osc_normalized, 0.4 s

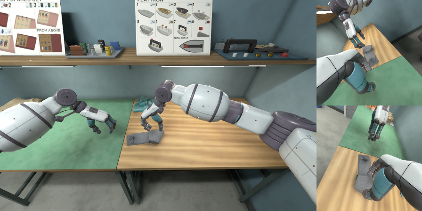R 693 23 885, -9 -24 -97, 33 91 -26, 54, tips 21 21 153, 30 95 154, 5 95 154. L 680 307 879, 1 -3 -100, -15 99 -3, 44, tips 21 -26 153, 30 -91 155, 6 -90 155. Base. Head 0 37. Camera 224 0 1403, 80 0 -60, 0 -100 0

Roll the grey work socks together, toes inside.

[0.010, -0.085, -0.055, 0.308, -0.110, 0.027, 0.15, -0.001, 0.024, 0.000, 0.000, -0.007, 0.003, 0.000, -0.006, 0.000, 0.000, 0.000, 0.000, 0.000, 0.000, 0.000, 0.25, 0.000, 0.000, 0.000, 0.000, 0.000, 0.000, 0.000, 0.000, 0.000, 0.000, 0.000, 0.000, 0.000, 0.000]
